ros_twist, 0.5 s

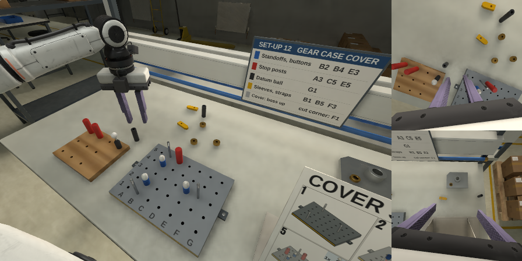R 438 -333 309, 28 -9 -95, -31 -95 0, 128. L 496 380 142, 0 -1 -100, 36 -93 1, 40. Base. Camera 148 31 498, 69 27 -67, 37 -93 0

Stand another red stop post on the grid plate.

right_twist: {linear: {x: 0.000, y: 0.000, z: 0.000}, angular: {x: 0.00, y: 0.00, z: 0.00}}
right_gripper: {position: 0.128}
left_twist: {linear: {x: -0.024, y: 0.271, z: -0.013}, angular: {x: 0.00, y: 0.00, z: -0.02}}
left_gripper: {position: 0.040}
cmd_vel: {linear: {x: 0.000, y: 0.000}, angular: {z: 0.000}}
